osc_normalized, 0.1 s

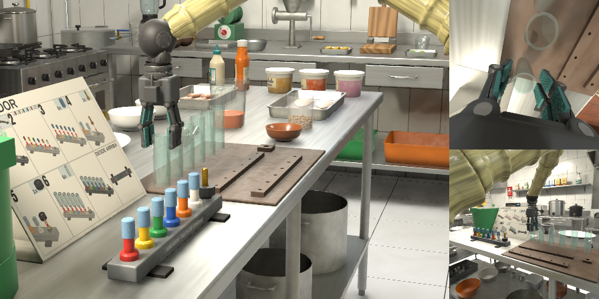R 836 -355 997, -1 0 -100, -92 40 1, 54. Base. Camera 803 1325 1388, -6 -97 -24, -100 7 -1

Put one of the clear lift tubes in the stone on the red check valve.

[0.000, 0.000, 0.000, 0.000, 0.000, 0.000, 0.75, 0.000, 0.000, 0.000]
